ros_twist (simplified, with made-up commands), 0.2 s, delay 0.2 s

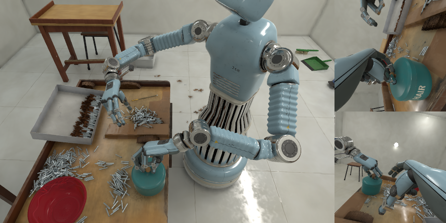R 586 -169 172, -10 55 -83, 72 62 32, 108, tips 16 23 126, 26 155 127, 7 155 127, -10 63 72, -21 61 63. L 653 51 100, 42 26 -87, -55 83 -1, 19, tips 16 -69 128, 25 -104 125, 7 -104 126, -9 -65 58, -22 -63 51. Camera 855 366 782, -48 -50 -72, -72 69 0

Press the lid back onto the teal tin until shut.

right_twist: {linear: {x: 0.000, y: 0.003, z: 0.000}, angular: {x: 0.00, y: 0.00, z: 0.00}}
right_gripper: {position: 0.108}
right_thumb: {thumb_x: 0.000, thumb_y: 0.000, thumb_z: 0.000}
right_index: {index_x: 0.000, index_y: 0.000, index_z: 0.000}
right_middle: {middle_x: 0.000, middle_y: 0.000, middle_z: 0.000}
right_ring: {ring_x: 0.000, ring_y: 0.000, ring_z: 0.000}
right_little: {little_x: 0.000, little_y: 0.000, little_z: 0.000}
left_twist: {linear: {x: -0.030, y: 0.012, z: 0.104}, angular: {x: -0.02, y: -0.01, z: 0.00}}
left_gripper: {position: 0.042}
left_thumb: {thumb_x: -0.003, thumb_y: -0.001, thumb_z: 0.003}
left_index: {index_x: 0.000, index_y: -0.011, index_z: 0.001}
left_middle: {middle_x: 0.000, middle_y: -0.010, middle_z: -0.001}
left_ring: {ring_x: 0.000, ring_y: -0.006, ring_z: 0.006}
left_little: {little_x: 0.006, little_y: 0.006, little_z: 0.014}
